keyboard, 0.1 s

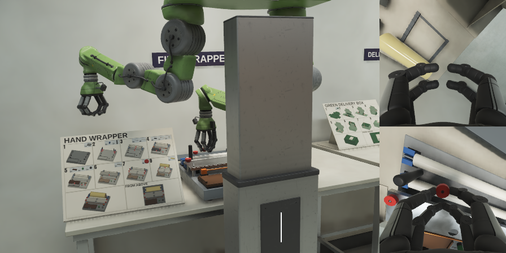R 66 334 1434, 0 100 2, 76 -1 65, 20, tips 18 -18 146, 18 18 146, -18 4 146, -18 -6 146. L -425 151 1367, 0 100 0, -60 0 -80, 14, tips 18 15 131, 18 -15 131, -18 -15 130, -18 15 131. Base. Camera 462, -1 15 99, 100 4 0

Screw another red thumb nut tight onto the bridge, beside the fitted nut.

R> a4 r2 s18 q4 x14
